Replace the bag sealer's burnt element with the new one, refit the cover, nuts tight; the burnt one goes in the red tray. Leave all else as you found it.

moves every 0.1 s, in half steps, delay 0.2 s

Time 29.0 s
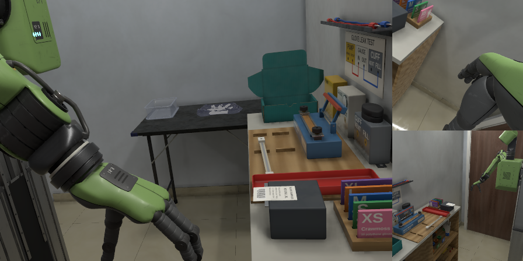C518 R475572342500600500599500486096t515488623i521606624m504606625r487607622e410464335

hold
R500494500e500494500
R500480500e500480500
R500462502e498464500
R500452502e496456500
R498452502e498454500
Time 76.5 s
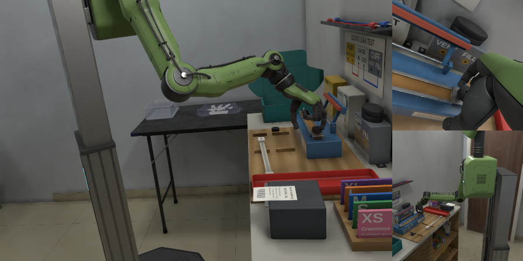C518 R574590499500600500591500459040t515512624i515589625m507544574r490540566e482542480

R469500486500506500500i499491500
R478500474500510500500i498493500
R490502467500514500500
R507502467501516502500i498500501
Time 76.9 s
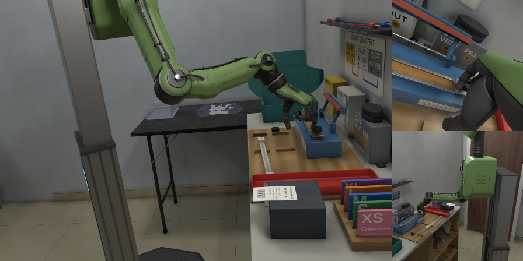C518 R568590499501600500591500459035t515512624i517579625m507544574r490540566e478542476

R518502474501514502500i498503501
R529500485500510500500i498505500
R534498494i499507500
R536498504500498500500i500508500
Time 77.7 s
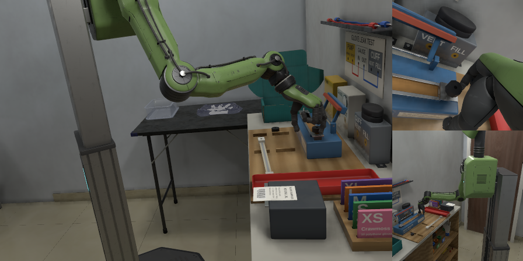C518 R576590494500600500587500451037t515512624i514584625m507544574r490540566e484541479

Ri500498500
Ri500497500
Ri500496500
R501500508500496500500
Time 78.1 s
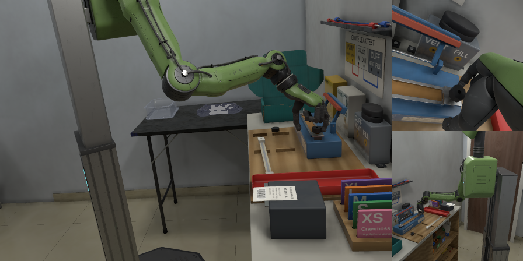C518 R576590494500600500587500451037t515512624i515585625m507544574r490540566e484541479

R501500519500492500500i500496500
R495500526500488500500i501496500
R487500528500488500500i501494500
R477500524500490500500i501493500
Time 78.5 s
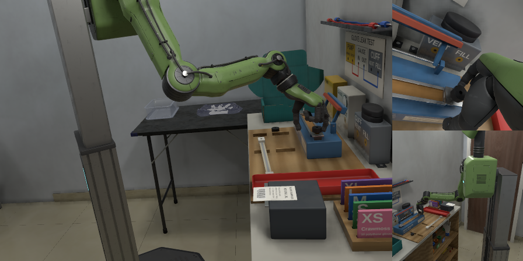C518 R576590496500600500589500454038t515512624i514585625m507544574r490540566e484541480

R468500516500492500500i501491500
R463500503i500490500
R464502490501502502500i499491499
R473500480501510502500
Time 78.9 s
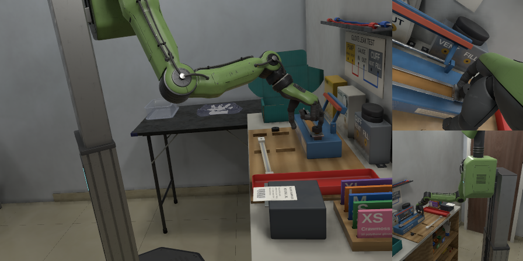C518 R571590500501600500592499460035t515512624i517581626m507544574r490540566e480542479

R486500473500514500500
R502500471500514500500i499504500
R514500475500514500500i500506501
R523500483500512500500i500507501
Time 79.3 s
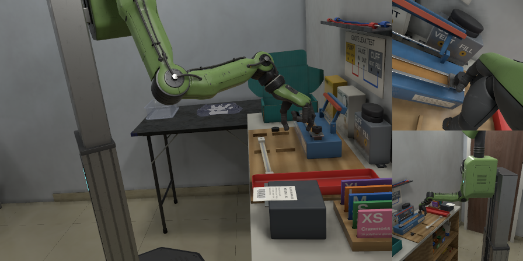C518 R567590496500600500589500455033t515512624i515575624m507544574r490540566e478541475

R532500488i500509501
R536500499i500509500
R536500510500496500500
R527498522500490500500i501504500
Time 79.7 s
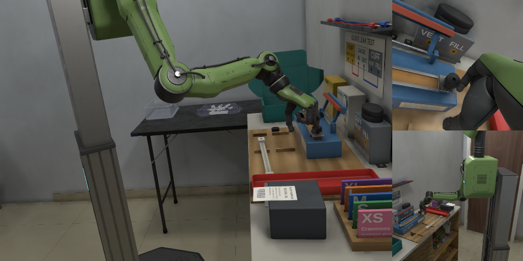C518 R572590492500600500586500448036t515512624i514582625m507544574r490540566e482540477

R512498527500486500500
R498498529500486500500i500498500
R486498526500488500500i500496500
R477500519500490500500i500495500
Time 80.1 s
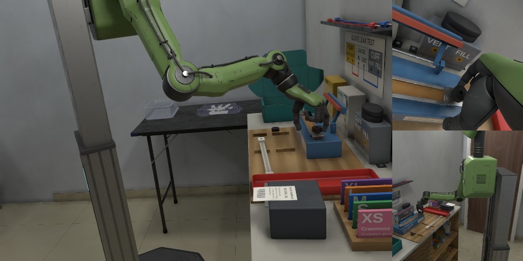C518 R576590497500600500589500454038t515512624i515587625m507544574r490540566e484541480

R469500514500494500500i501492500
R465500504i500491500
R465500492500504500500i499490500
R473500478500508500500
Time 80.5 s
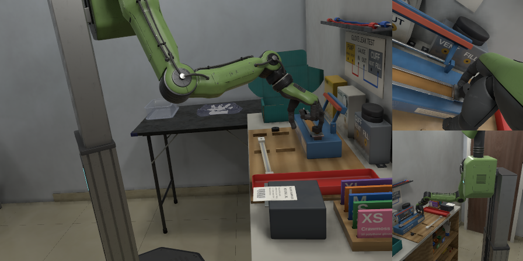C518 R572589500500600500592500460038t515512624i516586625m507544574r490540566e480542479

R482502470500512500500i498497500
R499502468500514500500i499501500
R514502474501516502500
R525500482500512500500i499504500
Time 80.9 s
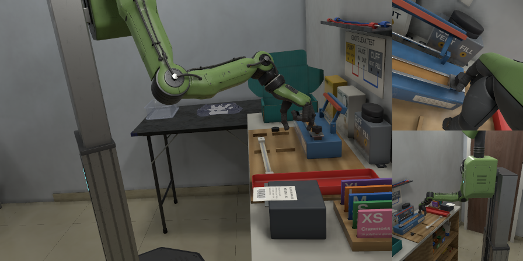C518 R567589496501600500589499455033t515512624i515576625m507544574r490540566e478541475

R533498490500508500500i499506500
R535498497500502500500i500509500
R533500509500496500500i501509500
R527498522500490500500
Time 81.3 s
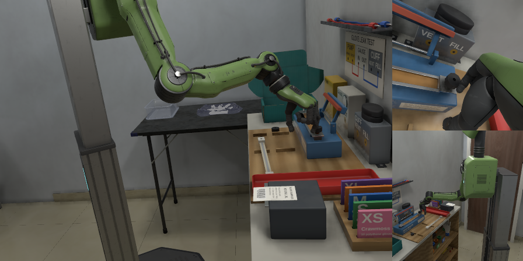C518 R572590493500600500585500448033t515512624i514577625m507544574r490540566e482540477

R516498530500486500500i502503501
R499498530500486500500i501500501
R485500527500488500500i501498501
R475500520500490500500i500496500
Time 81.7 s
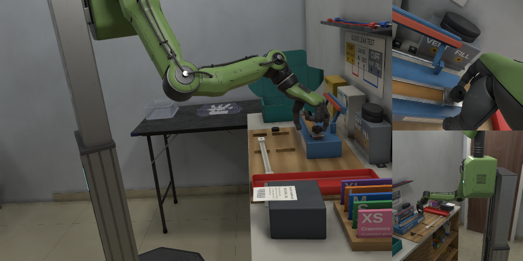C518 R576590497500600500589500454038t515512624i515586625m507544574r490540566e484541480

R471500513500492500500i500494500
R467500502500498500500i499493499
R467502491500504500500i499493499
R473502478500508500500i498493499
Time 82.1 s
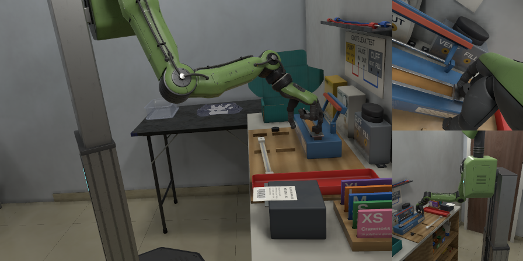C518 R572589500500600500592500460038t515512624i516586626m507544574r490540566e480542479

R484500470500512500500
R498500467500516500500i498500500
R512502470501516502500i498503500
R525502480501512502500i499504501
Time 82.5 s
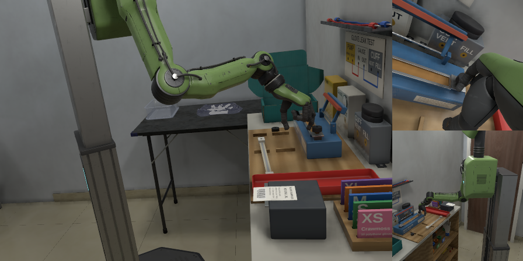C518 R567589497501600500589499455034t515512624i515577625m507544574r490540566e478541475

R532500488500508500500i499506501
R533498498500502500500i500506501
R533498509500496500500
R526498514500494500500i502504500
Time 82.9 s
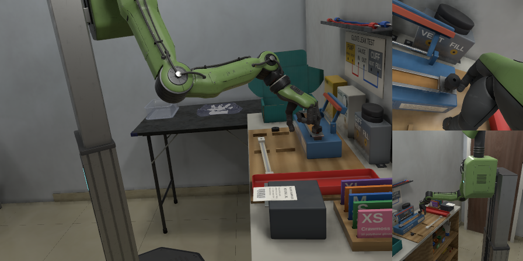C518 R572590492500600500585500448035t515512624i513580626m507544574r490540566e482540477

hold
R502498506i502499500
Ri500498500
Ri500497500
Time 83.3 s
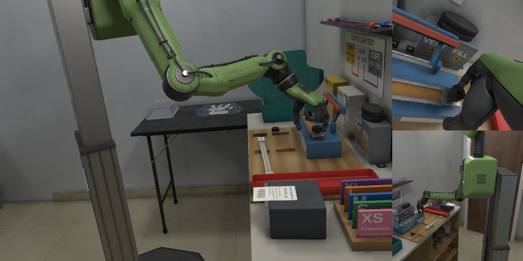C518 R576589494500600500587500450037t515512624i515584626m507544574r490540566e485541479

hold
R499500503500498500500
R500500513500494500500i500496499
R498500524500488500500
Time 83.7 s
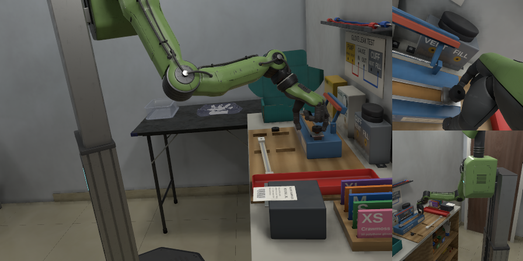C518 R576589494500600500587500451037t515512624i515584626m507544574r490540566e485541479

R492500529500486500500
R482498526500488500500i501493500
R471498519500492500500
R465500509i501491500
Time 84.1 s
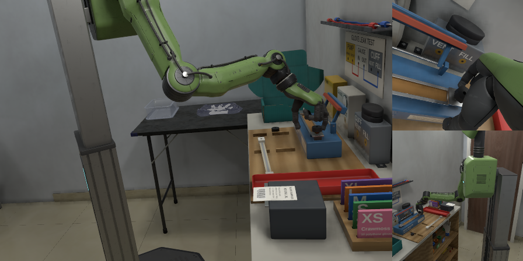C518 R575589498500600500590500457038t515512624i514586625m507544574r490540566e483542480

R464500496500500500500i500491500
R468500484500506500500i499494500
R480502475500510500500
R494502472500514500500i499501500
